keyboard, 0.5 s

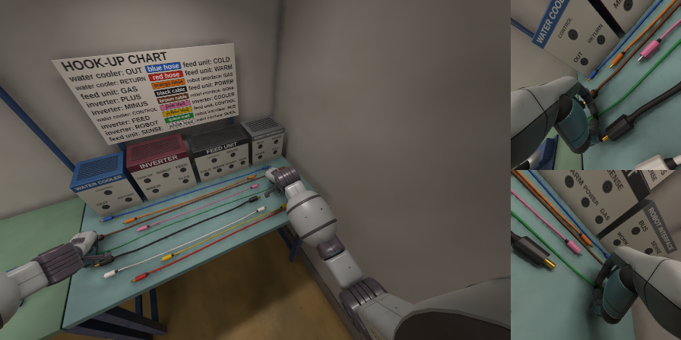R 107 732 635, 23 95 20, -43 -9 90, 2, tips 24 41 132, 27 72 135, 9 56 79. L -626 731 281, -30 95 -6, 44 8 -90, 1, tips 23 -42 132, 30 -72 136, 9 -56 78. Base. Camera 735, 0 69 72, 100 0 0

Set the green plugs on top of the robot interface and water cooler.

R> a1 r82 w13 x2 thumb -1 -10 6 index -2 10 6 middle 0 0 -2 L> d3 r74 w14 x1 thumb 1 1 1
